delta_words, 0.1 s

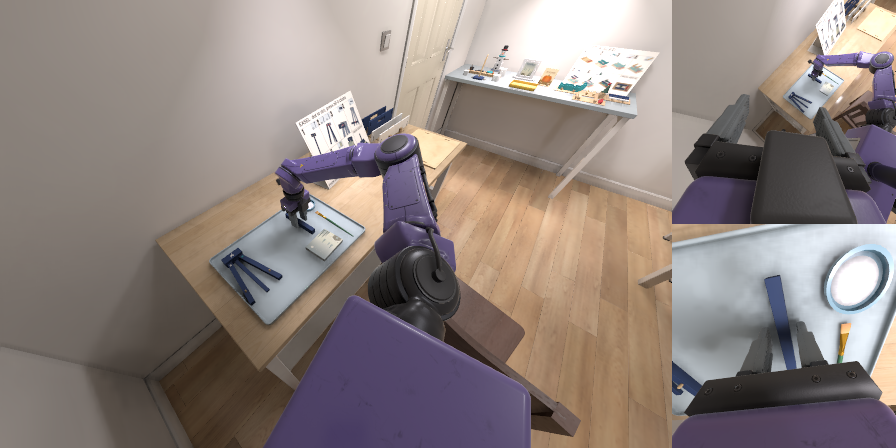R -138 617 568, 0 100 0, 62 0 79, 36. L -323 -140 61, -7 65 75, 97 23 -11, 94. Base. Head -60 48. Camera 649, 0 75 66, 100 0 0

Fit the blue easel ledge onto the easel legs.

R down 3 tipaway 0 L near 1 B500500500
